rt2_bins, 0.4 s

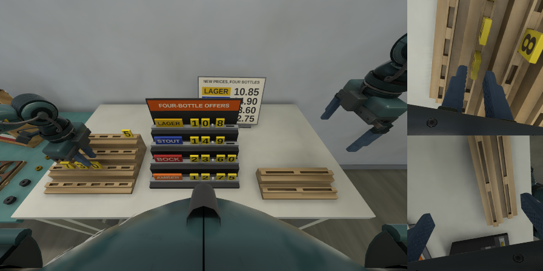R 386 -372 245, 1 -1 -100, -100 0 -1, 110. L 378 388 114, 0 0 -100, 100 0 0, 22. Base. Head 0 48. Camera 108 0 531, 67 0 -74, 0 -100 0

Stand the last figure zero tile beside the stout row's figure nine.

0 128 128 128 128 128 128 0 128 129 123 128 128 128 204 128 128 128 128 128
